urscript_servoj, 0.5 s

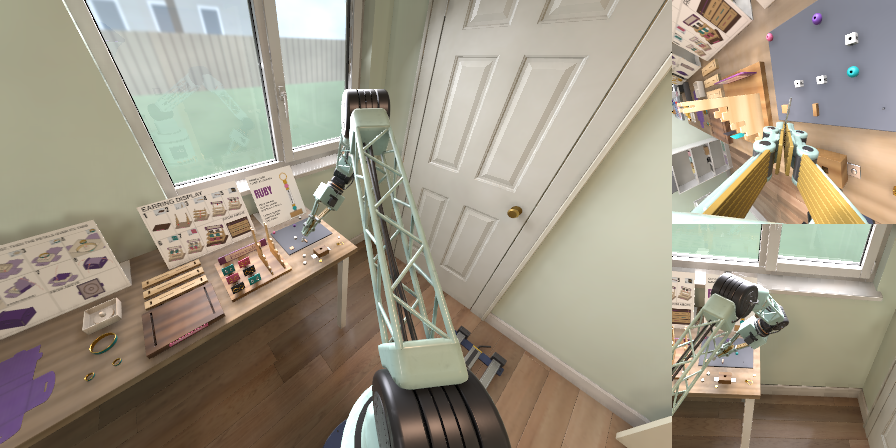R joints 33 60 79 38 74 -40, 811 -266 98, 0 71 -70, -26 -68 -69, 1. Torso joints 146. Base. Camera 48 156 790, 62 -50 -60, -62 -78 0
servoj([0.5750, 1.0486, 1.3716, 0.6696, 1.2923, -0.6966])
rq_move(253)
set_torso([0.146])
set_base([0.000, 0.000, 0.0000])

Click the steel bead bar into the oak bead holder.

servoj([0.5946, 1.0236, 1.4082, 0.6499, 1.2941, -1.4040])
rq_move(255)
set_base([0.000, 0.000, -0.0001])
